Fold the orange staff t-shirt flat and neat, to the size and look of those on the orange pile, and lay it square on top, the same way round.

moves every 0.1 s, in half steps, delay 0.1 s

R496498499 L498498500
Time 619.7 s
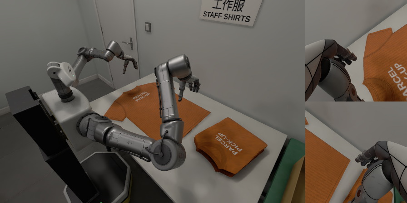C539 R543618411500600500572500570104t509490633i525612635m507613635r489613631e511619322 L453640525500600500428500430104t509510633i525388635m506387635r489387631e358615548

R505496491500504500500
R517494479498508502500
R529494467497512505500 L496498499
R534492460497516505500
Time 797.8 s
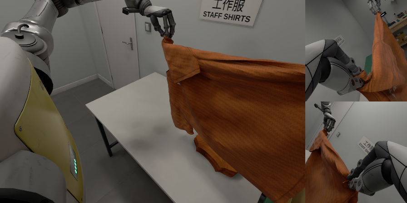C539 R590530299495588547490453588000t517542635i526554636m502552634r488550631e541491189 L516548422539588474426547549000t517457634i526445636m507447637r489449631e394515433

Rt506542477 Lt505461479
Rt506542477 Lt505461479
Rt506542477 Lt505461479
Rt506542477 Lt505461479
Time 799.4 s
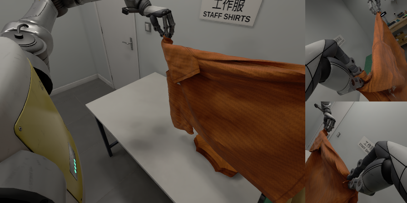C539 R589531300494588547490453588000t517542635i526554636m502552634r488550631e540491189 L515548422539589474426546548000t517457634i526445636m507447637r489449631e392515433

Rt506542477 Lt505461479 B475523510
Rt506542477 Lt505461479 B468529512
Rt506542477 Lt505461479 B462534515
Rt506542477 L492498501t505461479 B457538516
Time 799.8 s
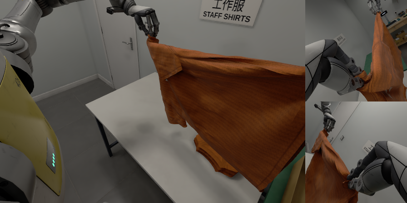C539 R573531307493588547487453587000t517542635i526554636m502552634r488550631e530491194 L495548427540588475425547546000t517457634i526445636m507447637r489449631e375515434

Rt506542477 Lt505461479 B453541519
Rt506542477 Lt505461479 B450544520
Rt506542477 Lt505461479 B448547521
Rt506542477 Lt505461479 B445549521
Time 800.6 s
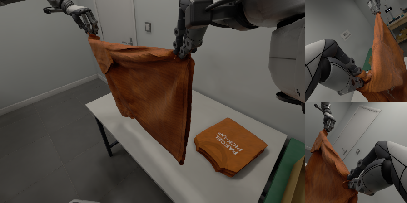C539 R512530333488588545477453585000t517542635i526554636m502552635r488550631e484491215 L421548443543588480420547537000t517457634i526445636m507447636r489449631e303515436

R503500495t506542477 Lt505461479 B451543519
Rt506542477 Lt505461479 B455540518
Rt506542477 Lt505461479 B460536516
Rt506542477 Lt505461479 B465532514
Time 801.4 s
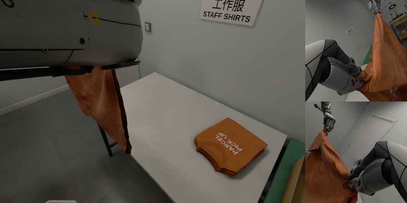C539 R466530346484588544470453583000t517542635i526554636m502552635r488550631e446491228 L366548449544588484417547530000t517457634i526445636m507447636r489449631e247515432

Rt506542477 Lt505461479
Rt506542477 Lt505461479
Rt506542477 Lt505461479
Rt506542477 Lt505461479
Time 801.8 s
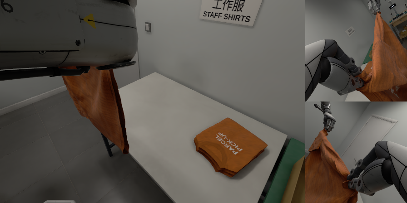C539 R466531347484588544470453583000t517542635i526554636m502552634r488550631e444491229 L365548449544588484417547530000t517457634i526445636m507447636r489449631e244515431

Rt506542477 Lt505461479
Rt506542477 Lt505461479
Rt506542477 Lt505461479
Rt506542477 Lt505461479
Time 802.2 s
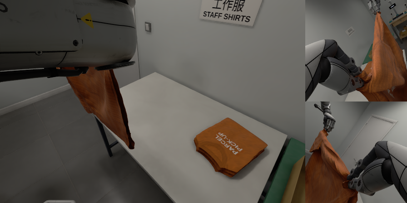C539 R465530347484588544470453583000t517542635i526554636m502552634r488550631e444491228 L364548448544588484417547530000t517457634i526445636m507447636r489449631e243515431

Rt506542477 Lt505461479
Rt506542477 Lt505461479
R497498496t506542477 Lt505461479
Rt506542477 Lt505461479
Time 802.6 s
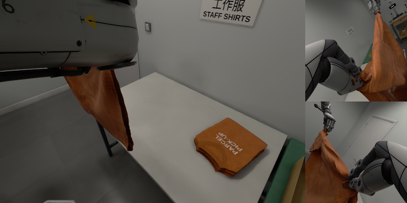C539 R465531347484588544470453583000t517542635i526554636m502552634r488550631e444491228 L365548449544588484417547530000t517457634i526445636m507447636r489449631e243515431

Rt506542477 Lt505461479
Rt506542477 Lt505461479
Rt506542477 Lt505461479
R500500498t506542477 L500500498t505461479
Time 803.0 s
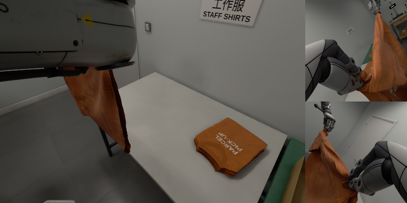C539 R465531347484588544470453583000t517542635i526554636m502552634r488550631e444491228 L364548448544588484417547530000t517457634i526445636m507447636r489449631e243515431

R499506496t506542477e503506506 L498506498t505461479e505510503
R497514496t506542477e503516506 L497514496t505461479e505518503
R497520496t506542477e501524506 L497522496t505461479e505528503
R498526498t506542477e501530508 L498526498t505461479e507534503
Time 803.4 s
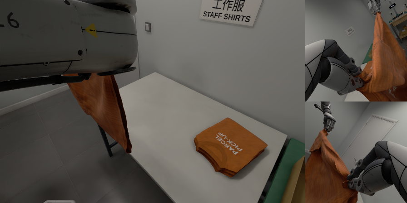C539 R465533347484588544470453583000t517542635i526554636m502552634r488550631e444492228 L364550448544588484417547530000t517457634i526445636m507447636r489449631e243516431

R498534498t506542477e501536508 L498534498t505461479e507540503
R500542498t506542477e503542506 L498542498t505461479e505546503
R499548496t506542477e503544506 L498548498t505461479e505548503
R499554496t506542477e505548505 L498552498t505461479e505550503
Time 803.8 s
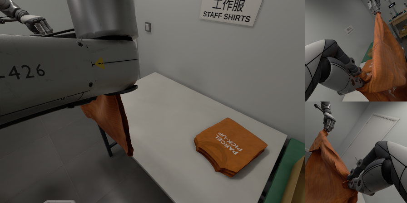C539 R465541347484588544470453583000t517542635i526554636m502552634r488550631e444500228 L364559449544588484417547530000t517457634i526445636m507447636r489449631e243524431

R497550496t506542477e505548505 L498550498t505461479e505550503
R497542496t506542477e503544506 L498544498t505461479e505546503
R497538496t506542477e501540506 L498540498t505461479e507544503
R497540496t506542477e501542508 L497538496t505461479e505546503
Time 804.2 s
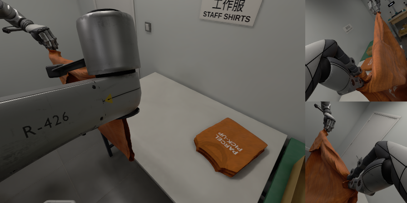C539 R465552347484588544470453583000t517542635i526554636m502552635r488550631e444509228 L364569449544588484417547530000t517457634i526445636m507447636r489449631e243533431

R498540498t506542477e503544508 L497540496t505461479e505548503
R500542498t506542477e503544508 L498542498t505461479e505546503
R500544498t506542477e503544506 L498544498t505461479e507546503
R497542496t506542477e501544506 L498542498t505461479e505546503
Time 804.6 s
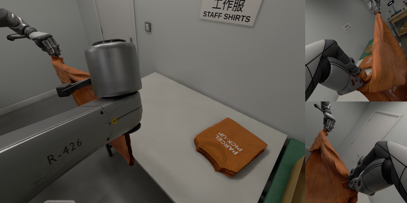C539 R465561347484588544470453583000t517542635i526554636m502552634r488550631e444518228 L364578449544588484417547530000t517457634i526445636m507447636r489449631e243543431

R497542496t506542477e501544506 L498542498t505461479e505548503
R497544496t506542477e503544506 L498544498t505461479e505550503
R498542498t506542477e503542506 L498542498t505461479e505546503
R500540498t506542477e503540506 L498540498t505461479e505544503
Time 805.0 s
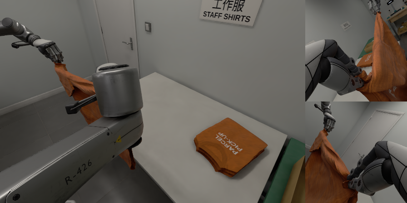C539 R465570347484588544470453583000t517542635i526554636m502552634r488550631e444528228 L364588449544588484417547530000t517457634i526445636m507447636r489449631e243552431

R500534498t506542477e501538506 L498536498t505461479e505542503
R497536496t506542477e501540506 L497536496t505461479e505542503
R497540496t506542477e501542506 L498540498t505461479e505544503
R497542496t506542477e503544506 L498542498t505461479e505546503
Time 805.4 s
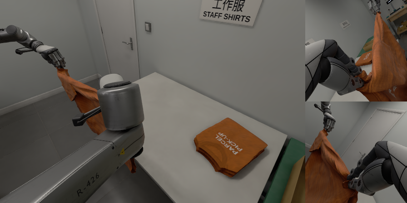C539 R465579347484588544470453583000t517542635i526554636m502552634r488550631e444536228 L364596448544588484417547530000t517457634i526445636m507447636r489449631e243560431

R500540498t506542477e503542506 L500540498t505461479e505546503
R500538498t506542477e503540506 L500538498t505461479e505544503
R500538498t506542477e501538506 L498538498t505461479e505542503
R497536496t506542477e501540506 L498538498t505461479e504542501
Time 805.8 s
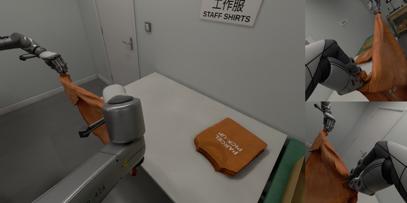C539 R465587347484588544470453583000t517542635i526554636m502552634r488550631e444545228 L365605449544588484417547530000t517457634i526445636m507447636r489449631e243569431

R497540496t506542477e501542506 L498540498t505461479e505546503
R497542496t506542477e503544506 L498540498t505461479e505546503
R498542498t506542477e503542506 L498542498t505461479e505546503
R500540498t506542477e503542506 L498542498t505461479e505544503
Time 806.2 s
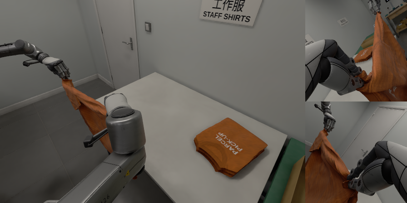C539 R465596347484588544470453583000t517542635i526554636m502552634r488550631e444554228 L364613449544588484417547530000t517457634i526445636m507447636r489449631e243578431

R500540498t506542477e503542506 L498540498t505461479e505544503
R499538496t506542477e501540506 L498538498t505461479e505542503
R497538496t506542477e501540506 L498538498t505461479e505544503
R498538498t506542477e501542506 L497538496t505461479e505544503
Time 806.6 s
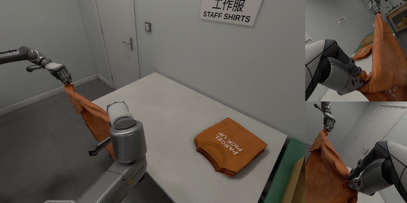C539 R465605347484588544470453583000t517542635i526554636m502552635r488550631e444563228 L364622449544588484417547530000t517457634i526445636m507447636r489449631e243587431

R498542498t506542477e503544506 L498542498t505461479e505546503
R500540498t506542477e503542506 L498540498t505461479e505546503
R499540496t506542477e501540506 L500540498t505461479e505544503
R497536496t506542477e501540506 L500536498t505461479e504542501
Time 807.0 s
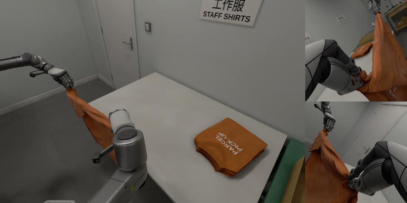C539 R465613347484588544470453583000t517542635i526554636m502552634r488550631e444571228 L364631449544588484417547530000t517457634i526445636m507447636r489449631e243596431

R497532496t506542477e501540506 L498532498t505461479e504542501
R500522498t506542477e501532506 L498522498t505461479e504536501
R500516498t506542477e501520506 L498516498t505461479e504524501
R498508498t506542477e501510506 L498508498t505461479e505512503
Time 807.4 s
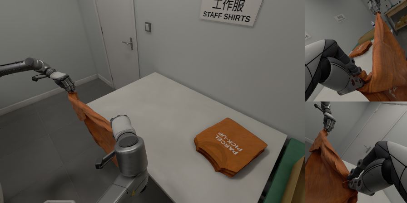C539 R465620347484588544470453583000t517542635i526554636m502552634r488550631e444579228 L364637448544588484417547530000t517457634i526445636m507447636r489449631e243604431

Rt506542477 Lt505461479
Rt506542477 Lt505461479
Rt506542477 Lt505461479
Rt506542477 Lt505461479
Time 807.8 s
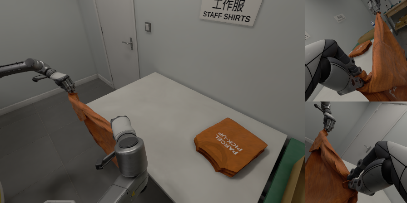C539 R465620347484588544470453583000t517542635i526554636m502552634r488550631e444581228 L364638448544588484417547530000t517457634i526445636m507447636r489449631e243605431

Rt506542477 Lt505461479
Rt506542477 Lt505461479
Rt506542477 Lt505461479
Rt506542477 Lt505461479
Rt506542477 Lt505461479
Rt506542477 Lt505461479
R502498498t506542477 Lt505461479
R510498498t506542477 Lt505461479
R520498499t506542477e510508512 Lt505461479
R527498502t506542477e515514516 Lt505461479
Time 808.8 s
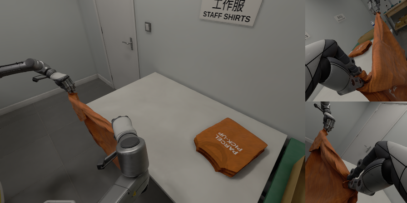C539 R466620347484588544470453583000t517542635i526554636m502552635r488550631e444581229 L364638448544588484417547530000t517457634i526445636m507447636r489449631e243605431

R527498502t506542477e517516515 Lt505461479
R524498500t506542477e513510516 Lt505461479
R518498499t506542477e510508512 Lt505461479
Rt506542477 Lt505461479
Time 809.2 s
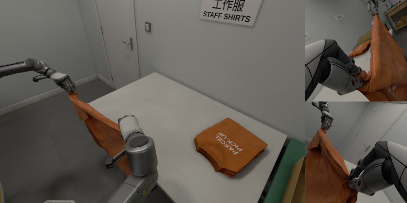C539 R472621347484588544470453583000t517542635i526554636m502552635r488550631e447583231 L365638448544588484417547530000t517457634i526445636m507447636r489449631e243605431

Rt506542477 Lt505461479
Rt506542477 Lt505461479
Rt506542477 Lt505461479
Rt506542477 Lt505461479
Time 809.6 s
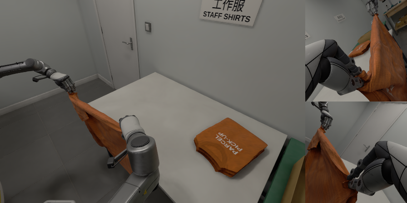C539 R472621348484588544470453583000t517542635i526554636m502552635r488550631e447584232 L364638448544588484417547530000t517457634i526445636m507447636r489449631e243605431

Rt506542477 Lt505461479 B504500500
Rt506542477 Lt505461479 B511500500
Rt506542477 Lt505461479 B520500500
Rt506542477 Lt505461479 B527500500
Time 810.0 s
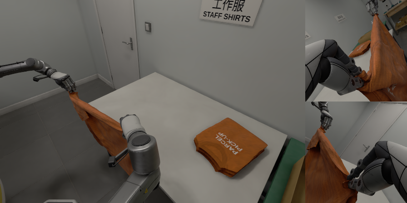C539 R474620349484588544470453583000t517542635i526554636m502552635r488550631e448584233 L366637450544588484417547530000t517457634i526445636m507447636r489449631e245605432

Rt506542477 Lt505461479 B533500500
Rt506542477 Lt505461479 B539500500
Rt506542477 Lt505461479 B545500500
Rt506542477 Lt505461479 B550500500
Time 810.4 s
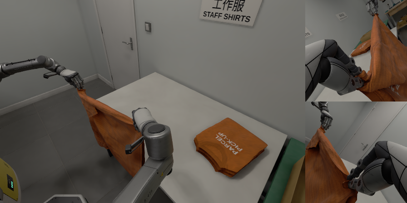C539 R484620360484588544470453583000t517542635i526554636m502552635r488550631e458584242 L376638460544588484417547530000t517457634i526445636m507447636r489449631e254605441

Rt506542477 Lt505461479 B554500500
Rt506542477 Lt505461479 B558500500
Rt506542477 Lt505461479 B560500501
Rt506542477 Lt505461479 B562500501
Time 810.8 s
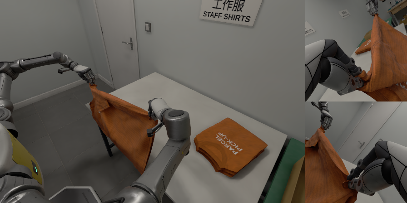C539 R501621376484588544470453583000t517542635i526554636m502552635r488550631e473584257 L393638476544588484417547530000t517457634i526445636m507447636r489449631e269605457

Rt506542477 Lt505461479 B562500500
Rt506542477 Lt505461479 B563500500
Rt506542477 Lt505461479 B561500500
Rt506542477 Lt505461479 B559500500
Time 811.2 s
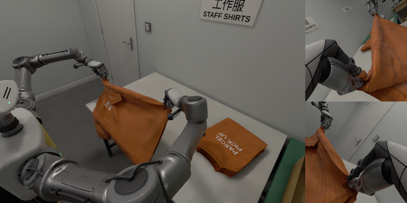C539 R519621394484588544470453583000t517542635i526554636m502552635r488550631e491584275 L411638494544588484417547530000t517457634i526445636m507447636r489449631e287605474

Rt506542477 Lt505461479 B556500500
Rt506542477 Lt505461479 B553500500
Rt506542477 Lt505461479 B548500500
Rt506542477 Lt505461479 B543500500
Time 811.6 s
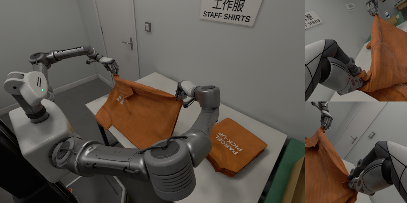C539 R535621410484588544470453583000t517542635i526554636m502552635r488550631e508584292 L427638511544588484417547530000t517457634i526445636m507447636r489449631e304605491

Rt506542477 Lt505461479 B537500500
Rt506542477 Lt505461479 B531500500
Rt506542477 Lt505461479 B523500500
Rt506542477 Lt505461479 B516500500
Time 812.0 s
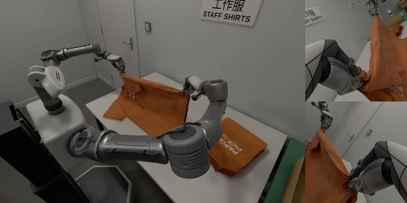C539 R545621420484588544470453583000t517542635i526554636m502552635r488550631e519584303 L437638521544588484417547530000t517457634i526445636m507447636r489449631e315605502

Rt506542477 Lt505461479 B509500500
Rt506542477 Lt505461479
Rt506542477 Lt505461479
Rt506542477 Lt505461479
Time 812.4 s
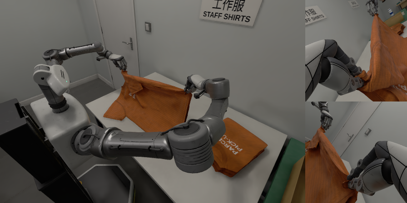C539 R547621422484588544470453583000t517542635i526554636m502552635r488550631e522584306 L439638523544588484417547530000t517457634i526445636m507447636r489449631e318605505

Rt506542477 Lt505461479
Rt506542477 Lt505461479
Rt506542477 Lt505461479
Rt506542477 Lt505461479
